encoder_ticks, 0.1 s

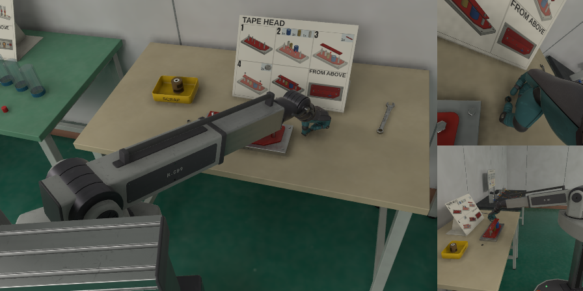R joints 49 76 212 -1 -39 2, 573 -579 0, 0 1 -100, 64 -77 -1, 6, tips 18 30 104, 18 66 105, 6 37 87, -9 32 78, -18 32 70. Torso joints 693. Base. Camera -508 -346 1058, 70 6 -71, -1 -100 -10
2603,2909,212,2037,1603,2068,6,18,30,104,18,66,105,6,37,87,-9,32,78,-18,32,70,693,0,0,2048

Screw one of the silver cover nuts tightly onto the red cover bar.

2602,2908,212,2032,1604,2078,3,18,34,103,18,62,104,6,36,87,-9,31,78,-18,32,71,693,0,0,2048
